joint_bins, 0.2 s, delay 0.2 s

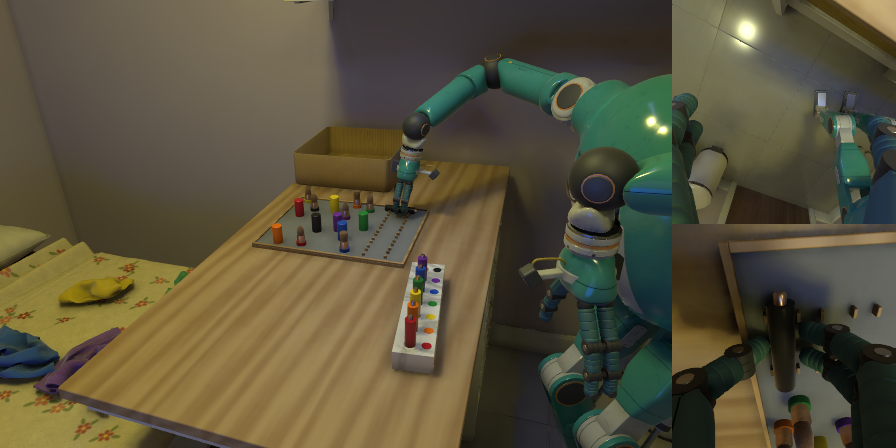R joints 57 97 -52 113 84 -64 -29, 441 -423 806, 13 -2 -99, 42 91 4, 23, tips 0 -20 145, 12 19 146, -12 20 147. L joints 112 110 -87 125 -75 83 -51, 375 379 955, 0 0 -100, 0 -100 0, 126, tips 0 75 145, 12 -74 147, -12 -74 147. Torso joints 418. Camera 707 899 1411, -5 -90 -44, -100 8 -4

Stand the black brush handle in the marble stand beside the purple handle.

129 128 128 128 129 127 128 5 128 128 128 128 128 128 128 128 128 128 128 128 128 128 128 128 255 128 128 128 128 128 128 128 128 128 128
